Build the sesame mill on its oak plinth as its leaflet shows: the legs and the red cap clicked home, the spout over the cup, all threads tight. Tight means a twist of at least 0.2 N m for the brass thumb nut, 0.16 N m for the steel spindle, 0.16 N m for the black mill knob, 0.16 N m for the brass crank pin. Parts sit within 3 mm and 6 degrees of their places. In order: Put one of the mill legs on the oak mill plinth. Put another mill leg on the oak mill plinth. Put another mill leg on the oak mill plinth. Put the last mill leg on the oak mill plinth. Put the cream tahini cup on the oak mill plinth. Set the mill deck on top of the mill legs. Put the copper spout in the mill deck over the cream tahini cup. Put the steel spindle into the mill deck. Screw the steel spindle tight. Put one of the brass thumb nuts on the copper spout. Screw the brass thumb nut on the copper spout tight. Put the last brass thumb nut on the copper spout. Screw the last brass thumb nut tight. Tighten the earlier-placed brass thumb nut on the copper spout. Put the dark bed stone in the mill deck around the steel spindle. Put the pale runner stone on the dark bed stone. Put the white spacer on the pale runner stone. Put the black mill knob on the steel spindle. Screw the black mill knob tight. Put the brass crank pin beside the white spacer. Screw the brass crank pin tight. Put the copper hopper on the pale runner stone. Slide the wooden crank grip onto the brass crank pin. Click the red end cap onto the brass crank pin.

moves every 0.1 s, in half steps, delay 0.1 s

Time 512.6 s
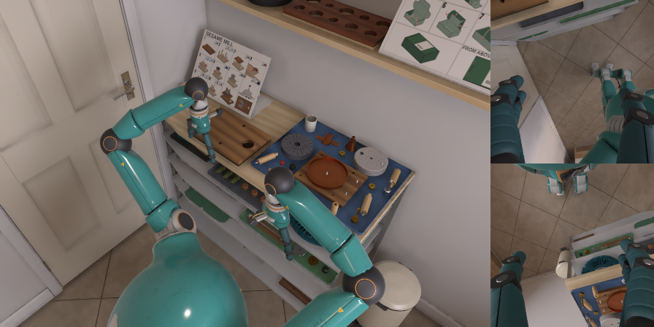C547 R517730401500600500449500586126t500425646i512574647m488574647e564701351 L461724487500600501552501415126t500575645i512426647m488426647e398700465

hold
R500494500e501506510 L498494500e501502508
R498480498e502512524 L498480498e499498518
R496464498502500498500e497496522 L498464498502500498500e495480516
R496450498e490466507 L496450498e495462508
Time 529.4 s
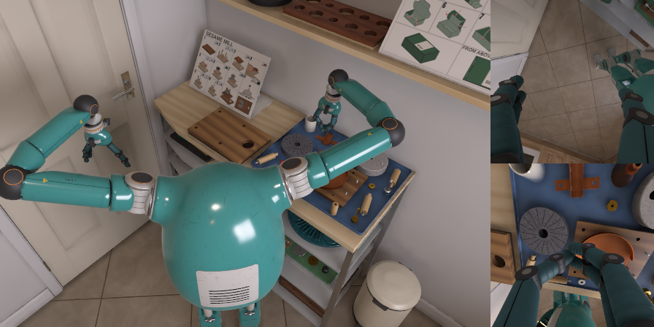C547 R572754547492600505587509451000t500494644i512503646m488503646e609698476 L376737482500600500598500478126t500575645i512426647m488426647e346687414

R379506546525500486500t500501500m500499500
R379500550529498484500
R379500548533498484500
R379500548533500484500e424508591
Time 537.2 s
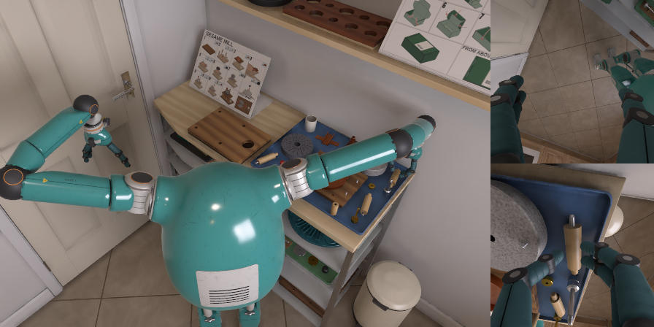C547 R651784513485599493585510448022t500480645i512518647m488519647e613701465 L376737482500600500598500478126t500575645i512426647m488426647e346687414

Rt500504500i500495500m500495500
Rt500504500i500495500m500495500
Rt500504500i500495500m500495500
Rt500504500i500495500m500495500
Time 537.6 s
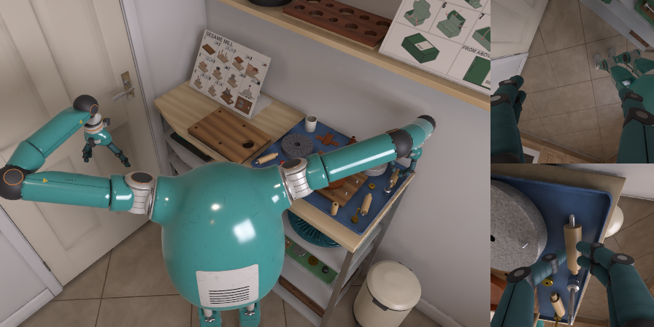C547 R651784513485599493585510448011t500484645i512513647m488513647e613701465 L376737482500600500598500478126t500575645i512426647m488426647e346687414

Rt500504500i500495500m500495500
Rt500504501i500495500m500494500
Rt500504501i500495500
Rt500505500
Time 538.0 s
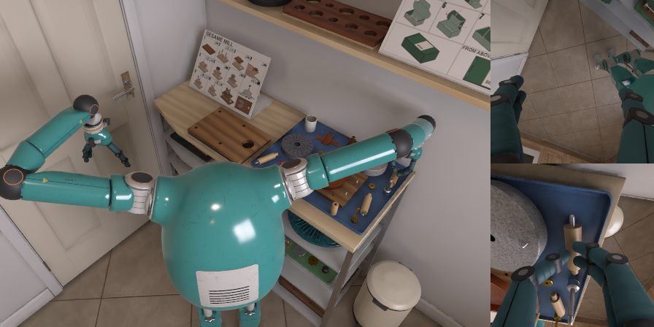C547 R651784513485599493585510448001t500489645i512507647m488508647e613701465 L376737482500600500598500478126t500575645i512426647m488426647e346687414

R496490502t500502499i500498499m500498499
R490476505t500510495i500492496m500492496
R473454514t500518489i500485492m500485492
R451434523t500525485i500480489m500480489
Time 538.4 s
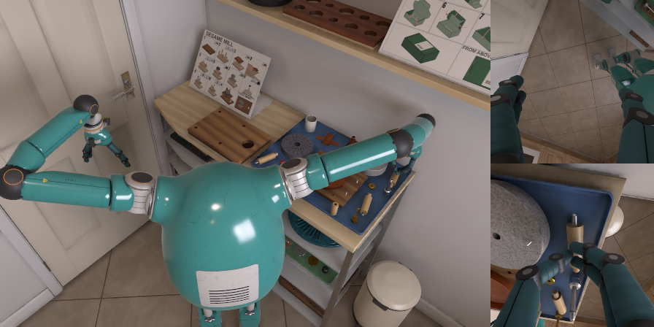C547 R650782514485599493585510448000t500493645i512503646m488504646e613700464 L376737482500600500598500478126t500575645i512426647m488426647e346687414

R428434535t500517490i500486493m500486493
R409450544t500510495i500492496m500492496
R395470553t500503498i500498499m500498499
R387484555498498502500t500497501i500502501m500502501
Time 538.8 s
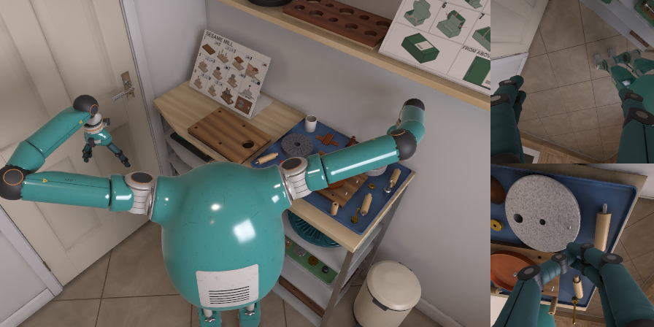C547 R636769521485599493585509449000t500497643i512501645m488501645e613696459 L376737482500600500598500478126t500575645i512426647m488426647e346687414

R383492558
R385492557
R385494557504500500500
R385494557506500498500
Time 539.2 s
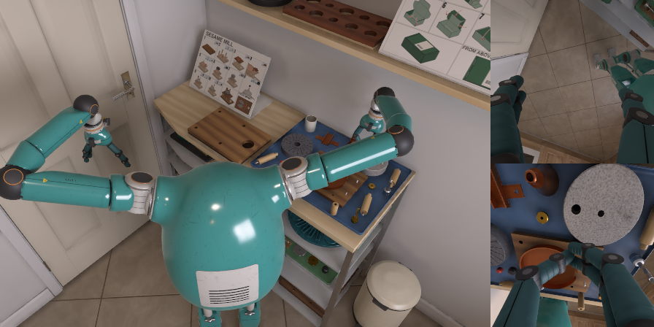C547 R612767533485599492586509449000t500494644i512503646m488503646e612696464 L376737482500600500598500478126t500575645i512426647m488426647e346687414

R383494556510500495500
R383496556514498493500e483500545
R383496556515498491500e483496551
R383494556519500491500
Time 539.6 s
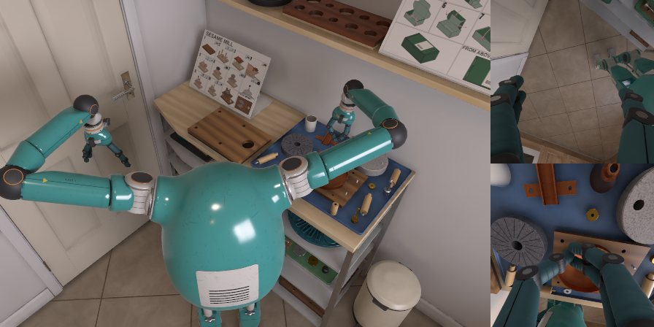C547 R587766545489599499586509451000t500494644i512503646m488503646e610697473 L376737482500600500598500478126t500575645i512426647m488426647e346687414

R383498554521500489500
R385492553525498486500
R383494554527498486500
R383496554529500486500e449498573
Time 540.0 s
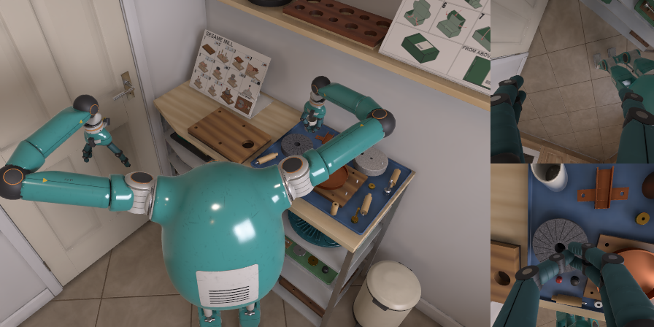C547 R562764557498599514588509453000t500494644i512503646m488503646e604697486 L376737482500600500598500478126t500575645i512426647m488426647e346687414

R383496554531500484500t500501500e437496578
R383496554533498482500e427500581
R383498554535498482500m500499500e415504582
R383496556537500482500i500499500
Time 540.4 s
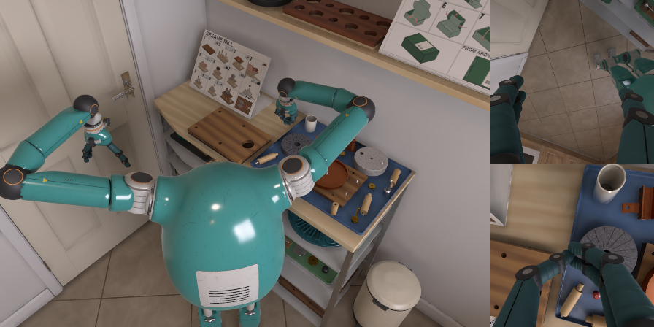C547 R537763569509593536589508456000t500494644i512503646m488503646e590697503 L376737482500600500598500478126t500575645i512426647m488426647e346687414

R383494554537500480500m500499500
R383498554539498479500
R383498554541498479500
R383502554541498477500
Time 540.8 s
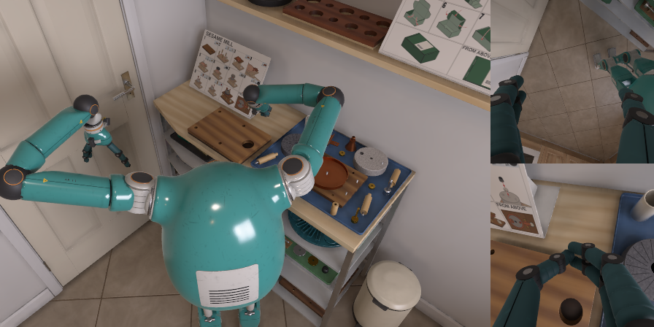C547 R512762582522578559591506459000t500494644i512503646m488503646e567700519 L376737482500600500598500478126t500575645i512426647m488426647e346687414

R383504554543498477500
R385506553545500477500e347536518
R387510553545500475500e344544502
R389512553545498475500
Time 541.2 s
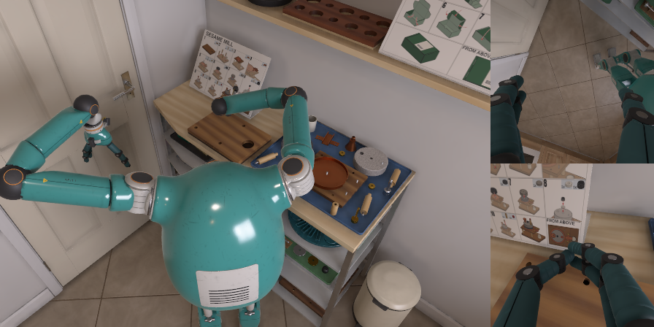C547 R487762594532551580592504461000t500494644i512502646m488503646e536706527 L376737482500600500598500478126t500575645i512426647m488426647e346687414

R405526546539498477500e358568473
R424532539533498482500e375568460
R444534530525498486500e399568454
R467532516516498493500e434554464
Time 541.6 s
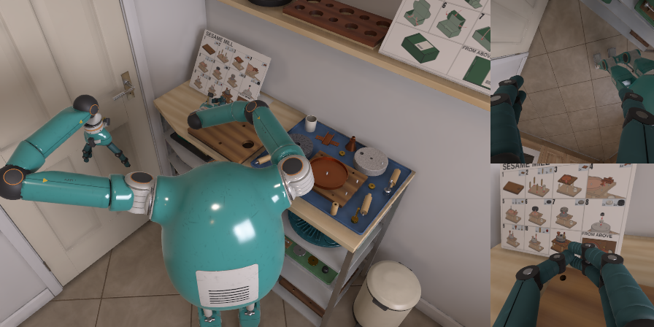C547 R466765604537521591593500462000t500494644i512502646m488503646e505720522 L376737482500600500598500478126t500575645i512426647m488426647e346687414

R488528507
R502518504
R504508502500500500500
hold
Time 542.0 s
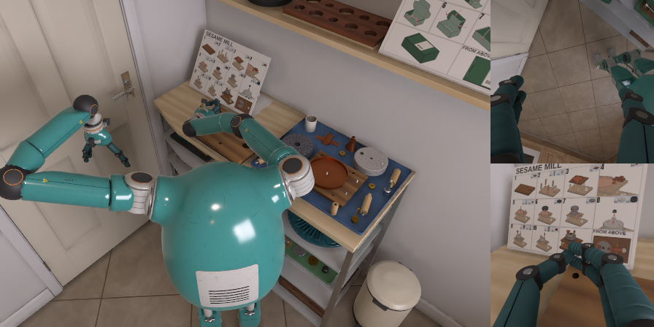C547 R461770606537513592593500463000t500494644i512502646m488503646e496728517 L376737482500600500598500478126t500575645i512426647m488426647e346687414

Rt500501500
hold
hold
R502502502
hold
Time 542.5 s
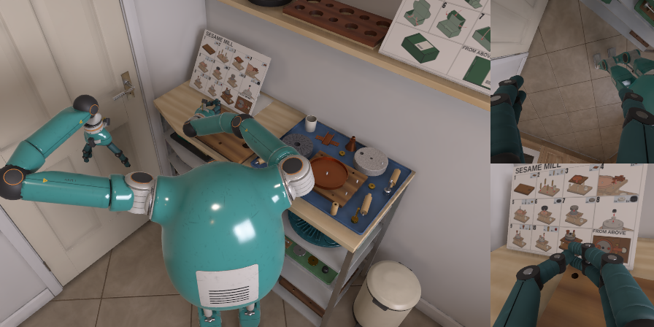C547 R462770606537513592593500463000t500494645i512503646m488503646e496728517 L376737482500600500598500478126t500575645i512426647m488426647e346687414

hold
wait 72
R506500496492498501500t500500499i500500499m500500499
R511500487482496499500t500493501i500508501m500508501
R521496479470490500500t500483501i500516500m500517500
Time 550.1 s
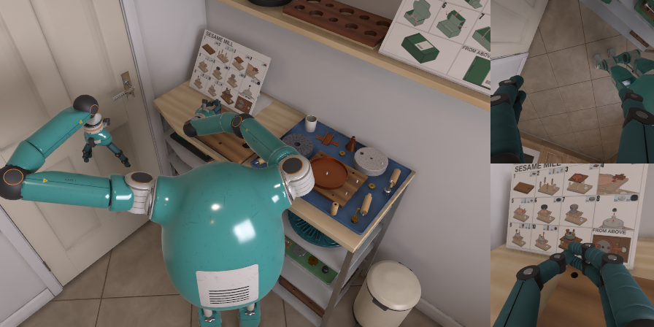C547 R462771606536515592593499464000t500494644i512503646m488503646e497727517 L376737482500600500598500478126t500575645i512426647m488426647e346687414

R528500468458482501500t500479502i500522501m500522501
R536496462450478499500t500484500i500518500m500518500
R537498456446474495500t500491500i500512500
R537500454443470494500
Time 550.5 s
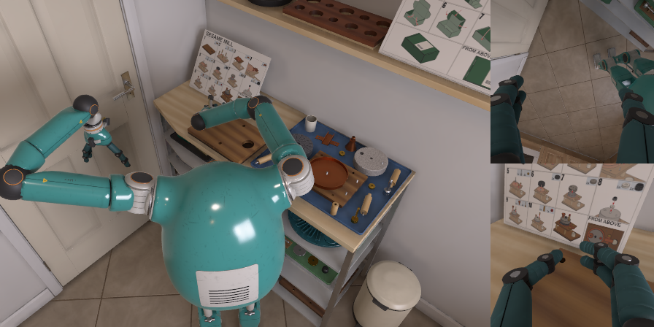C547 R468771600526540588597490476028t500476646i512521647m488521647e513711524 L376737482500600500598500478126t500575645i512426647m488426647e346687414

R539500453443466490500
R543500451441462486500
R545502449441458482500
R547502445442450478500
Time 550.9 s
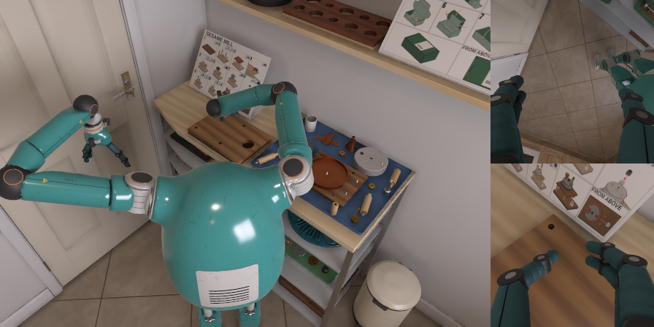C547 R476772589512572569597478506037t500472646i512526646m488526646e533699526 L376737482500600500598500478126t500575645i512426647m488426647e346687414

R548502439444446473500
R550502435448440467500
R552506433454436463500
R556506428461430460500
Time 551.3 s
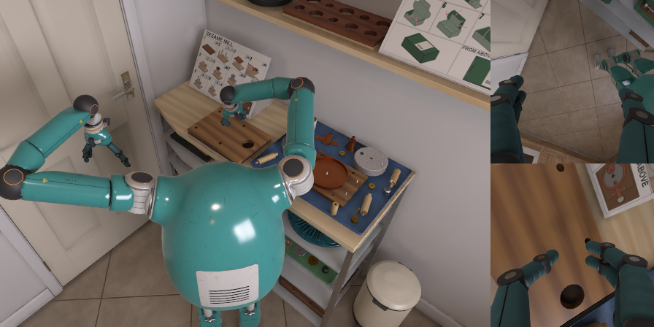C547 R486773575507592539580471552037t500472646i512527646m488526646e546694524 L376737482500600500598500478126t500575645i512426647m488426647e346687414

R557506424470426462500
R561506422480422467500e543476483
R563508420488418473500
R565510416495416482500
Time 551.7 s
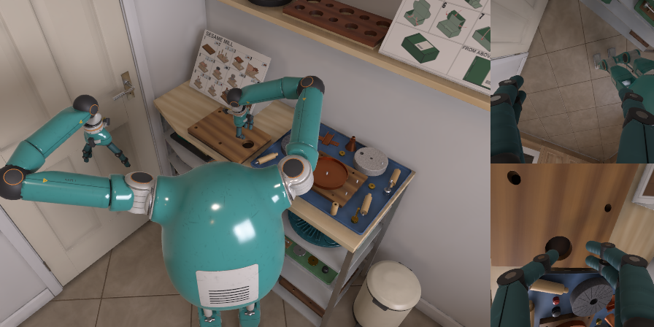C547 R499774559516595525532471590037t500472646i512527646m488526646e555690521 L376737482500600500598500478126t500575645i512426647m488426647e346687414

R565510418497416492500
R557516426498424498500
R548520439498434498500e579504455
R531520458498456498500e550504469
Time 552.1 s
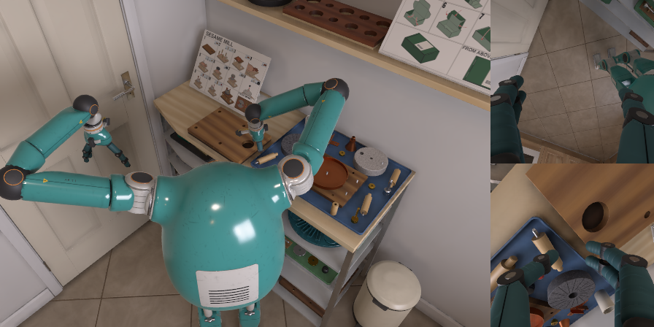C547 R512777542507595531473472592037t500472646i512527646m488526646e574688512 L376737482500600500598500478126t500575645i512426647m488426647e346687414

R517516477498476500500
R505512492
hold
hold
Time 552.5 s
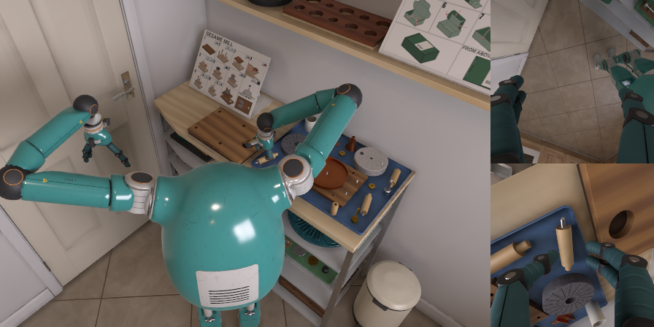C547 R516780536500595531453473584037t500472646i512527646m488526646e582689508 L376737482500600500598500478126t500575645i512426647m488426647e346687414

hold
hold
R500510500
R502522500
R502536498500498500500
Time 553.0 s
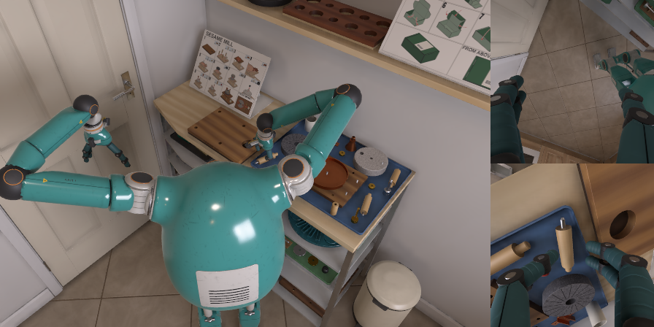C547 R516781536500595531453473584037t500472646i512527646m488526646e581690508 L376737482500600500598500478126t500575645i512426647m488426647e346687414

R500542498
R500536500
R500524500
R500512500
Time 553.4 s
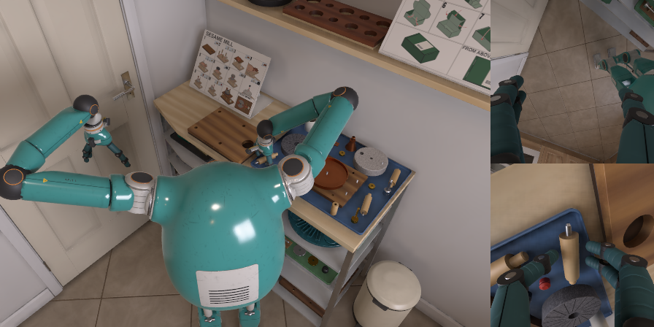C547 R516789536500595531452473584037t500472646i512527646m488526646e580694511 L376737482500600500598500478126t500575645i512426647m488426647e346687414

hold
hold
R500504500
Rt500503500i500496500m500496500
Rt500504500i500495500m500495500
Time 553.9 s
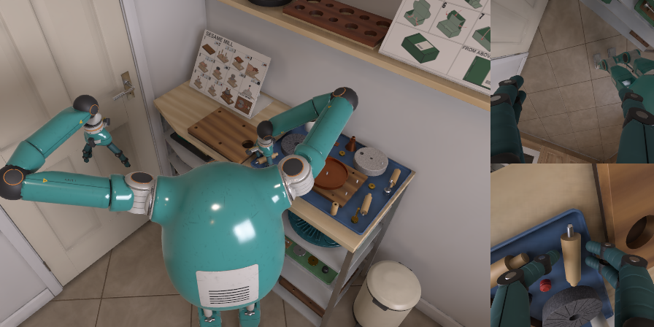C547 R517790535500595530452473584035t500474645i512527646m488526646e580695511 L376737482500600500598500478126t500575645i512426647m488426647e346687414

hold
R500502502502500500500t500504501i500495500m500495500
Rt500503501i500495500m500495500
R500502500t500503501
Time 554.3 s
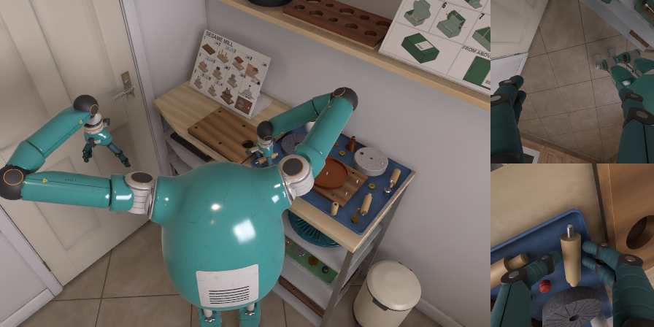C547 R517790536500595531452473583025t500479645i512521646m488521646e580695511 L376737482500600500598500478126t500575645i512426647m488426647e346687414

Ri500495500m500495500
Rt500501500i500499500m500499500
Rt500511496i500491497m500492497
Rt500522490i500483493m500484493
R500500500t500529485i500477490m500478490
R500488500
R498474502500502500500m500478491
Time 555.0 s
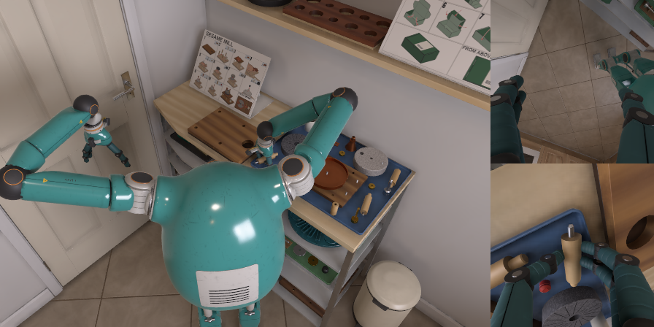C547 R517790536500595531452473583018t500482645i512518646m488517646e580695511 L376737482500600500598500478126t500575645i512426647m488426647e346687414

R489454515500512500500e488468497
R478440529500528500500
R461442553500550500500
R449454573500566500500
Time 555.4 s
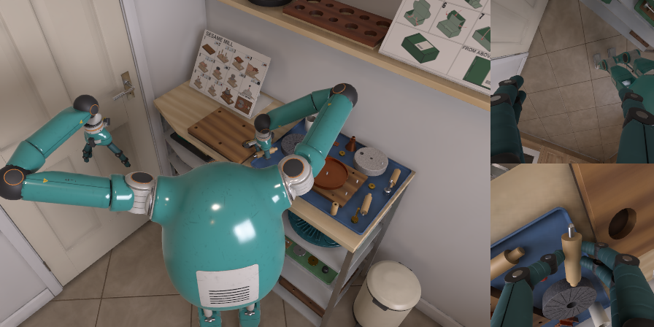C547 R514781539503595531461473588018t500483645i512518646m488517646e578690511 L376737482500600500598500478126t500575645i512426647m488426647e346687414

R439466588500578504500
R438472592503582510500e406502536
R438478590505580522500e426508527
R439478588514576531500
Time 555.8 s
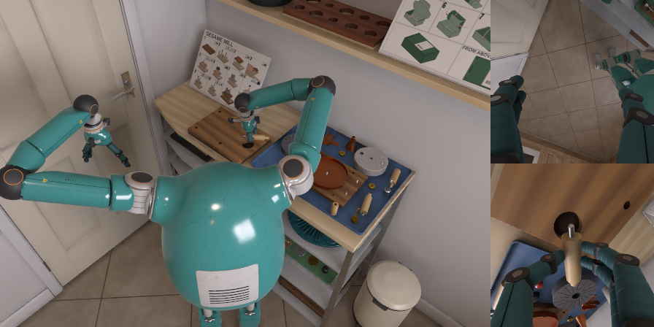C547 R503773556516595526513472595018t500483645i512518646m488517646e559689519 L376737482500600500598500478126t500575645i512426647m488426647e346687414

R445484584523570539500
R449482583531566542500
R451484579539562544500
R451484573545558541500
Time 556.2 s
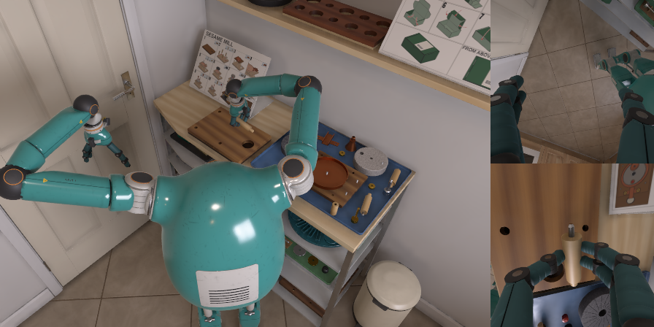C547 R490769575506594533567472569018t500483645i512518646m488517646e550692522 L376737482500600500598500478126t500575645i512426647m488426647e346687414

R452486567550552537500
R456488563552546533500
R460490557554540529500
R461492553556536523500
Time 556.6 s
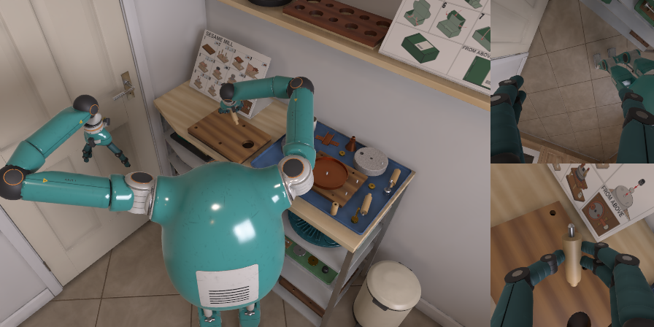C547 R480765590501579562594478527018t500483644i512518646m488517646e544694524 L376737482500600500598500478126t500575645i512426647m488426647e346687414

R463494550555532519500
R463494550555528517500
R465500548555526513500
R467508544555522511500e412566496
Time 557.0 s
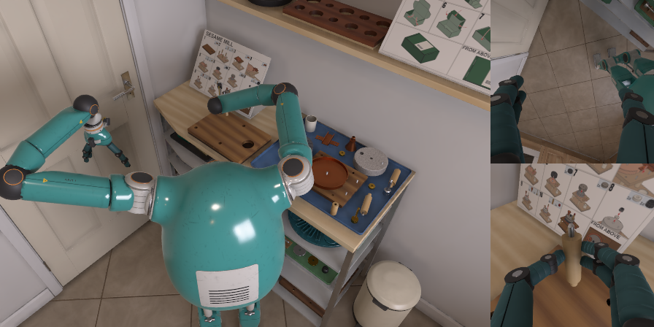C547 R472763602509550586599488496018t500483644i512518646m488517646e530703526 L376737482500600500598500478126t500575645i512426647m488426647e346687414

R472520536549516507500e413566488
R478528527538512504500e423562483
R487530515522506503500e447546483
R494528506510502501500e471528490
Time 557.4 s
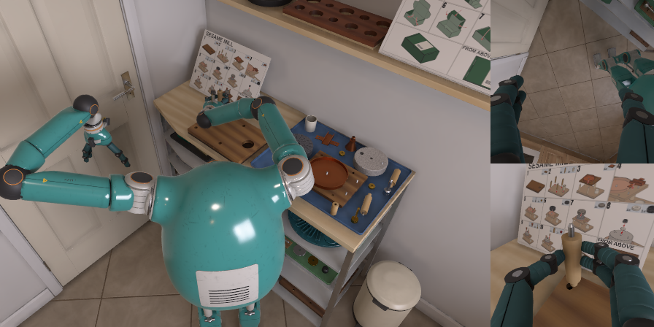C547 R466765610520519596598499480018t500483644i512518646m488517646e512716524 L376737482500600500598500478126t500575645i512426647m488426647e346687414

R500510502
R500512498
hold
hold
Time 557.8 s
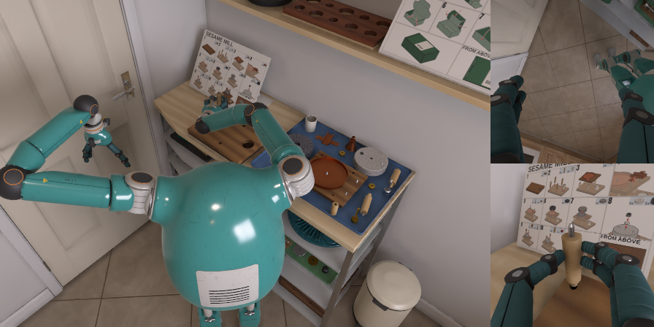C547 R465769611521515597598500479018t500483644i512518646m488517646e508720523 L376737482500600500598500478126t500575645i512426647m488426647e346687414

hold
R500504500
R500508502500500498500
R498510502
R498510502
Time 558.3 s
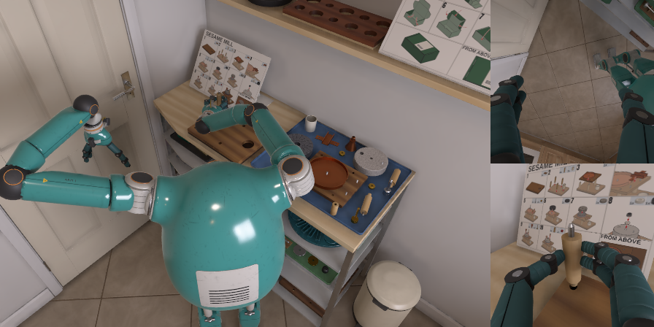C547 R465770611521515597598500479018t500483644i512518646m488517646e508721523 L376737482500600500598500478126t500575645i512426647m488426647e346687414

R498510500
R500510500
R500510500
R500510500
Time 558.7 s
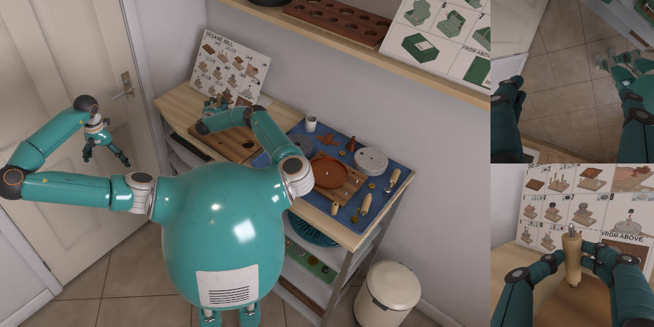C547 R465772612521515597598499479018t500483644i512518646m488517646e507723522 L376737482500600500598500478126t500575645i512426647m488426647e346687414

R500510500
R500510500502500498500
R500510500
R500510500500500500500
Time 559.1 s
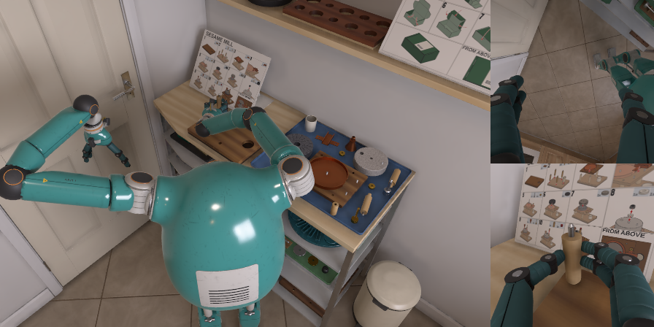C547 R465774612521515597598499479018t500483644i512518646m488517646e506725522 L376737482500600500598500478126t500575645i512426647m488426647e346687414

R500510500
R502508500t500526487i500477490m500478490
R502506500
hold
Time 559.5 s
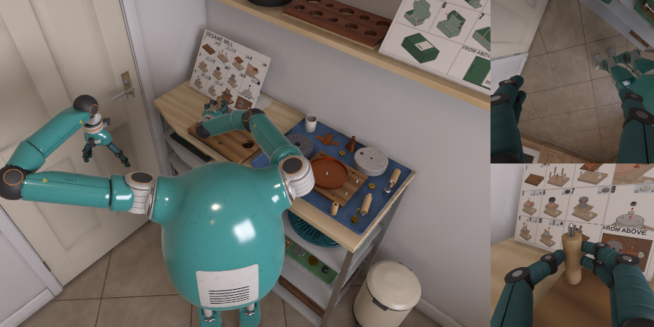C547 R465775612520514597598499479018t500483645i512518646m488517646e506726522 L376737482500600500598500478126t500575645i512426647m488426647e346687414

R500500500500500500500
hold
hold
hold
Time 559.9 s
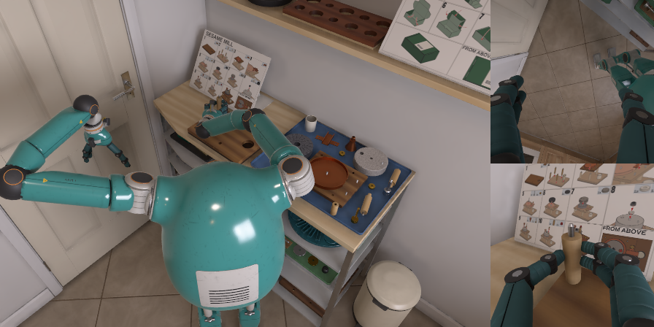C547 R465775612520514597598499479018t500483645i512518646m488517646e506726522 L376737482500600500598500478126t500575645i512426647m488426647e346687414

hold
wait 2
R500506502
R500510502
R500516500
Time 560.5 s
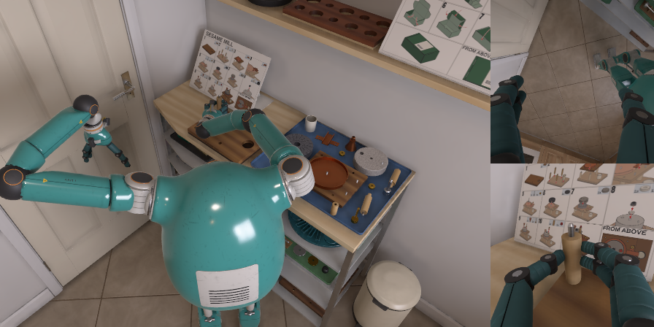C547 R465775612521514597598499479018t500483645i512518646m488517646e506726522 L376737482500600500598500478126t500575645i512426647m488426647e346687414

R502520500
R502522500
R500524500
R500524500
